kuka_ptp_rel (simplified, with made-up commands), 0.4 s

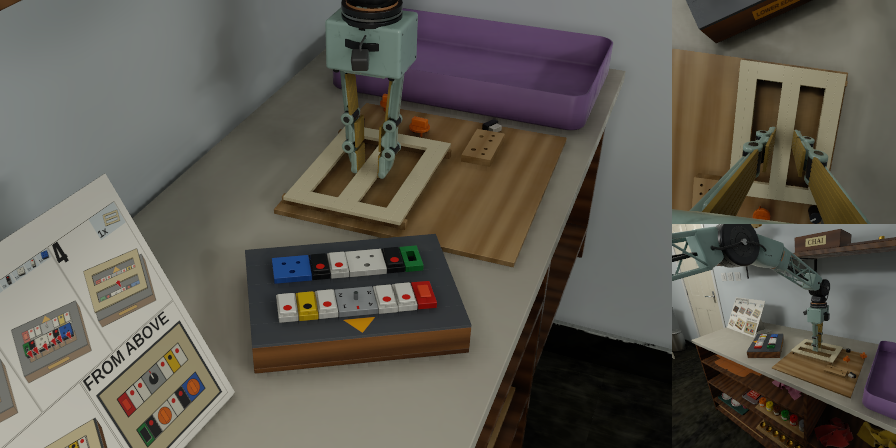R joints 12 72 44 0 63 -103, 1079 -217 48, -1 0 -100, 100 2 -1, 32. Torso joints 176. Base. Camera 614 936 758, 35 -75 -56, -91 -41 -1

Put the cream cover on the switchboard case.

PTP_REL {A1 -0.25, A2 -1.20, A3 1.23, A4 -0.02, A5 -0.09, A6 0.78}
GRIP(22.6)
